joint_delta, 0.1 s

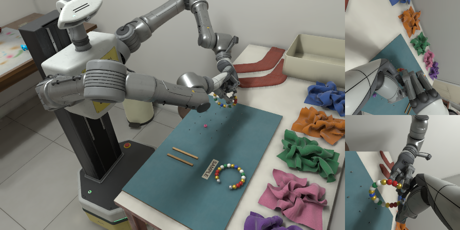R joints 114 38 -119 98 -40 -14 124, 650 131 118, 61 25 -75, 2 94 33, 8, tips 17 33 122, 18 69 124, 7 47 80, -11 43 71. L joints 92 82 -94 125 117 -17 115, 604 138 138, 1 -100 -7, -58 -6 81, 1, tips 17 -38 134, 17 -63 135, 7 -49 68, -11 -47 60. Torso joints 513. Camera 888 -717 786, -41 64 -65, 89 45 -11

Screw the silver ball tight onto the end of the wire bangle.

R495502508497494511498499t500502500i500498500m500500500r500500500 L500500500500500500500499t507485495i503517493m500500500r500500500
